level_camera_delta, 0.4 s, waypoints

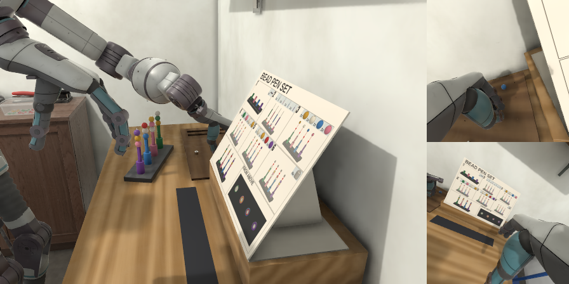R -225 193 499, 0 100 0, 100 0 -1, 119, tips 21 -14 152, 30 130 154, 6 130 155. L 22 432 988, 1 100 0, -83 1 -55, 1, tips 21 -45 153, 34 -65 155, 8 -68 154. Base. Camera 482, 0 37 93, 100 1 0

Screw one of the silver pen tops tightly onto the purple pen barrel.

R500500500t500500500i500500500 L379413466500511500499t501491497i499504499m500504498 B500500500
